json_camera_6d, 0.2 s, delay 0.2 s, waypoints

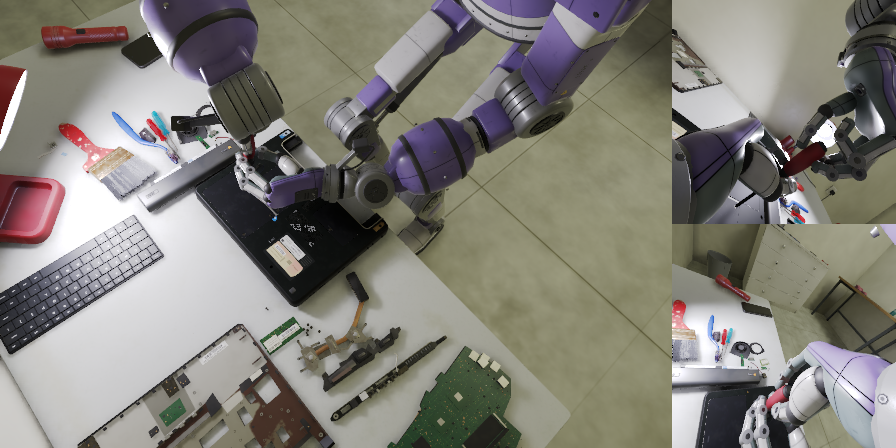R -143 -136 767, -8 48 87, -10 -87 47, 18, tips 15 30 125, 24 62 125, 6 63 125, -10 40 66. L -152 -113 812, -80 -56 24, 60 -67 45, 10, tips 16 -30 125, 21 -54 126, 4 -55 125, -10 -34 100. Base. Camera 788, 8 -45 -89
{"right": {"position": [-0.143, -0.136, 0.767], "rotation": [-0.992, 0.048, -0.117, -0.098, -0.875, 0.475], "gripper": 0.018, "thumb": [0.015, 0.030, 0.125], "index": [0.024, 0.062, 0.125], "middle": [0.006, 0.063, 0.125], "ring": [-0.010, 0.040, 0.066]}, "left": {"position": [-0.152, -0.113, 0.812], "rotation": [0.090, -0.496, -0.863, 0.598, -0.667, 0.446], "gripper": 0.010, "thumb": [0.016, -0.030, 0.125], "index": [0.021, -0.054, 0.126], "middle": [0.004, -0.055, 0.125], "ring": [-0.010, -0.034, 0.100]}, "base": [0.000, 0.000, 0.000]}

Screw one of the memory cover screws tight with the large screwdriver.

{"right": {"position": [-0.144, -0.135, 0.771], "rotation": [-0.992, 0.049, -0.120, -0.101, -0.874, 0.475], "gripper": 0.000, "thumb": [0.021, 0.073, 0.102], "index": [0.021, 0.042, 0.116], "middle": [0.005, 0.042, 0.114], "ring": [-0.010, 0.040, 0.063]}, "left": {"position": [-0.152, -0.113, 0.812], "rotation": [0.092, -0.495, -0.864, 0.597, -0.667, 0.446], "gripper": 0.010, "thumb": [0.015, -0.030, 0.125], "index": [0.021, -0.054, 0.126], "middle": [0.004, -0.055, 0.125], "ring": [-0.010, -0.034, 0.100]}, "base": [0.000, 0.000, 0.000]}
